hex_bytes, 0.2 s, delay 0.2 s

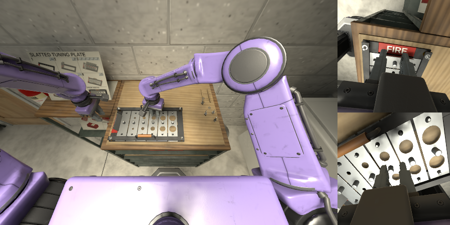R -74 540 330, 0 100 0, 97 0 -26, 23. L -353 499 290, 0 100 -1, 4 1 100, 28. Base. Head 0 58. Camera 630, 0 85 53, 100 0 0

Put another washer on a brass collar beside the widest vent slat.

7F67F48038057FC7E3C0B80D7FA800800800800B2F8008007E9800800
